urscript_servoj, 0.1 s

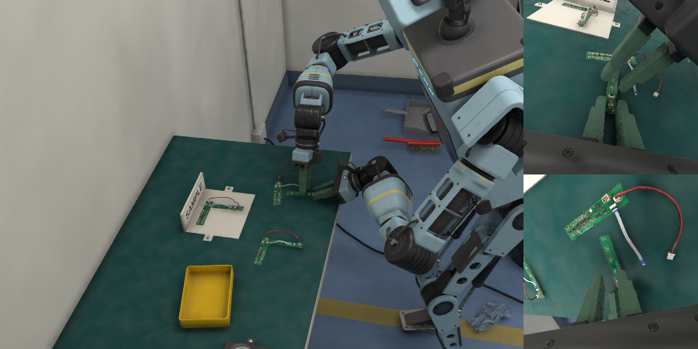R joints 81 34 -83 107 -119 66 100, 450 -56 33, 14 35 -93, -43 -82 -37, 18. L joints 60 18 -94 111 -21 -77 -98, 413 -41 15, 81 -30 -50, -35 -94 0, 15. Torso joints 457. Base. Camera 605 1305 1289, -2 -75 -66, -99 10 -8
servoj([1.4065, 0.5900, -1.4519, 1.8736, -2.0699, 1.1487, 1.7483]) # right
rq_move(213) # right
servoj([1.0439, 0.3226, -1.6403, 1.9452, -0.3688, -1.3386, -1.7077]) # left
rq_move(221) # left
set_torso([0.457])
set_base([0.000, 0.000, 0.0000])

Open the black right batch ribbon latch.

servoj([1.4755, 0.5631, -1.4972, 1.8310, -1.9947, 1.2209, 1.6623]) # right
servoj([1.0459, 0.3222, -1.6395, 1.9461, -0.3671, -1.3398, -1.7095]) # left
rq_move(255) # left
set_base([0.000, 0.000, -0.0001])
